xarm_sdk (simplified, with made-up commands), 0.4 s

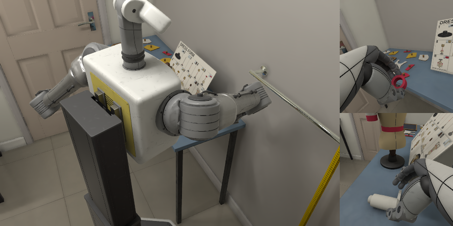R 518 185 869, -49 18 -85, 33 94 1, 55, tips 13 15 134, 26 86 135, 7 87 135, -11 43 71. L 341 705 1000, 49 -12 -86, -71 -63 -32, 28, tips 15 -30 134, 25 -74 135, 7 -74 135, -11 -46 60. Base. Camera -345 -645 1916, 49 59 -64, 77 -64 -1
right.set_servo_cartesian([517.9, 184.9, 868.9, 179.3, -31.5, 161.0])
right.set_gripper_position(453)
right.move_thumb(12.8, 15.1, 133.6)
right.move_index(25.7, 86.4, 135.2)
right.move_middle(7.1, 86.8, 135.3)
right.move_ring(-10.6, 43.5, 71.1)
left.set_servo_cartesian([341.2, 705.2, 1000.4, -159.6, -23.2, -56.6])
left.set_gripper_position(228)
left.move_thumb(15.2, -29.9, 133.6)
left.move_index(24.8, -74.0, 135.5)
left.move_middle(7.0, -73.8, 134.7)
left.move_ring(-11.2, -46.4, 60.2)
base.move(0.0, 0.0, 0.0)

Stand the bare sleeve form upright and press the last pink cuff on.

right.set_servo_cartesian([518.0, 183.7, 872.0, 179.3, -31.6, 161.0])
right.move_thumb(12.7, 14.9, 133.6)
right.move_index(26.0, 86.4, 135.0)
right.move_middle(7.0, 86.3, 135.2)
right.move_ring(-10.6, 43.0, 70.5)
left.set_servo_cartesian([341.1, 705.2, 1000.6, -159.6, -23.2, -56.6])
left.set_gripper_position(107)
left.move_thumb(13.2, -47.9, 128.5)
left.move_index(24.1, -65.0, 133.3)
left.move_middle(6.5, -65.5, 132.1)
left.move_ring(-11.2, -45.8, 60.4)
base.move(0.0, -0.1, 0.0)
